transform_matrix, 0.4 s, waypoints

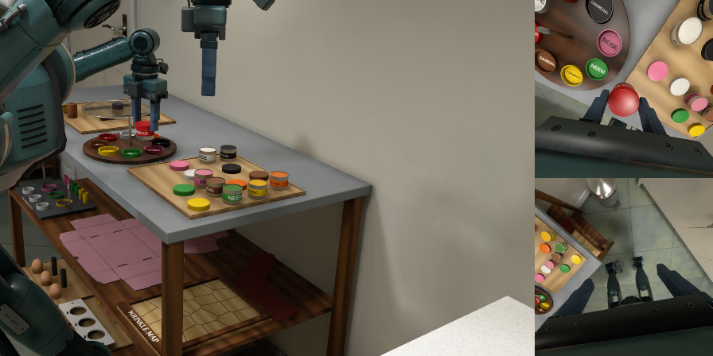R 413 -55 1168, 0 0 -100, 0 -100 0, 110. L 254 480 939, 0 0 -100, 77 -64 0, 51. Base. Camera 416 -1039 1368, 10 93 -35, 99 -8 6
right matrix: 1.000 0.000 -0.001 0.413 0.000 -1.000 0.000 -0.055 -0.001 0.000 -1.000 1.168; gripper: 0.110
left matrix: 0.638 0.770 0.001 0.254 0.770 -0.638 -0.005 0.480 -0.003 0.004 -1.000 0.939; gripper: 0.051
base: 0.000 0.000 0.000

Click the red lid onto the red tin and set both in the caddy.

right matrix: 1.000 0.000 0.000 0.413 0.000 -1.000 -0.001 -0.055 0.000 0.001 -1.000 1.168
left matrix: 0.537 0.843 -0.005 0.170 0.843 -0.537 0.005 0.605 0.001 -0.007 -1.000 0.969; gripper: 0.039
